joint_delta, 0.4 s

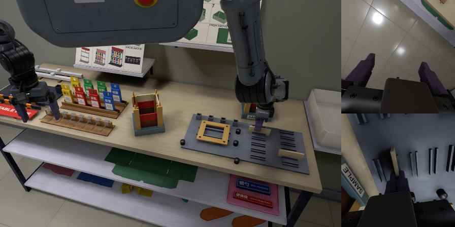R joints -11 13 40 67 -38 -61 110, 238 -535 827, 0 0 -100, -91 41 0, 5. L joints 47 82 -104 139 -49 -43 130, 150 320 1050, 0 0 -100, 0 -100 0, 94. Torso joints 688. Base. Camera -544 -45 1555, 79 -9 -61, -12 -99 -1

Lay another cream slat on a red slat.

R495474541567450446520495 L500501500500500500500500 B500500500
